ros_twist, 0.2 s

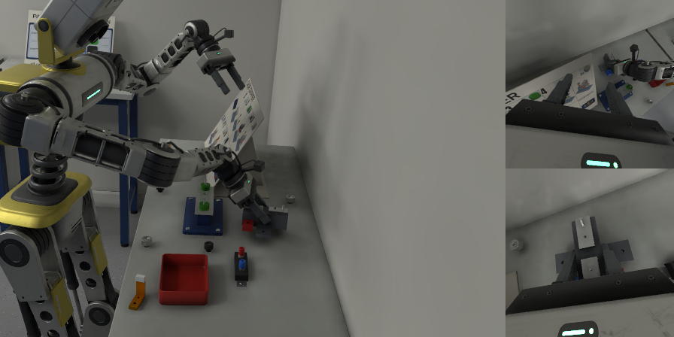R 553 112 55, 68 6 -73, 9 -100 0, 42. L 393 354 329, 66 -34 -67, -46 -89 0, 62. Base. Camera 681 -1250 821, -12 90 -42, 98 17 8

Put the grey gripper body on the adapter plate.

right_twist: {linear: {x: -0.085, y: 0.012, z: 0.212}, angular: {x: 0.01, y: 0.00, z: 0.12}}
right_gripper: {position: 0.032}
left_twist: {linear: {x: 0.000, y: 0.000, z: 0.000}, angular: {x: 0.00, y: 0.00, z: 0.00}}
left_gripper: {position: 0.062}
cmd_vel: {linear: {x: 0.000, y: 0.000}, angular: {z: 0.00}}
